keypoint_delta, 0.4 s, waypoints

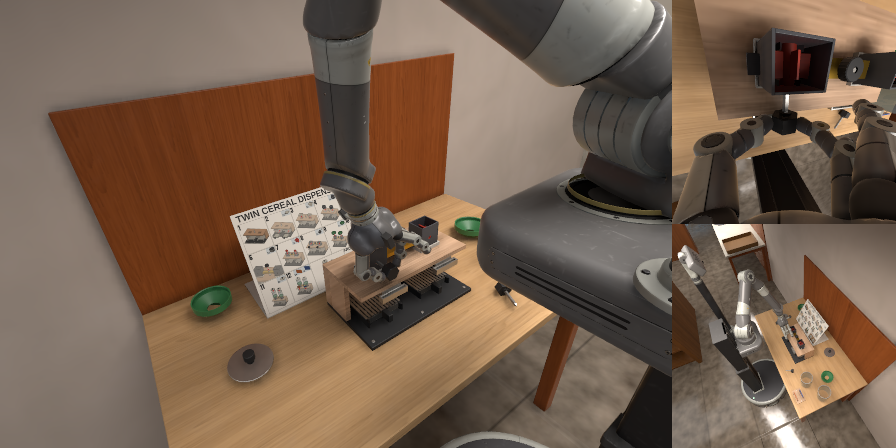R 82 486 659, 29 93 24, 79 -37 49, 29, tips 0 -27 175, 30 98 176, 0 25 177, -30 95 176. Base. Camera 678, -4 48 88, 100 8 0

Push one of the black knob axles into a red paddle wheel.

R494499508512495508489506493t500517494i500501499m500472489r500500500 B500500500
